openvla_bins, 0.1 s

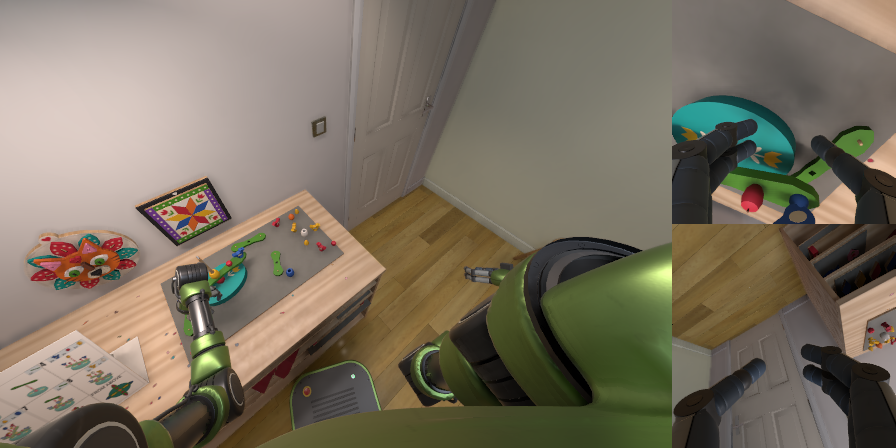R 502 171 815, -32 1 95, -94 9 -32, 35, tips 0 -27 146, 12 25 147, -12 26 147. L -483 307 852, -4 43 90, -54 75 -38, 53, tips 0 36 145, 12 -34 147, -12 -35 147. Base. Camera 963, 0 -60 -80

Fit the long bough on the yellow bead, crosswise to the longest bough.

128 128 128 128 128 128 71 128 128 128 128 128 128 128 128 128 111 135 128 121 141 144 108 128 128 128 128 128 128 128 128 128 128 128 128
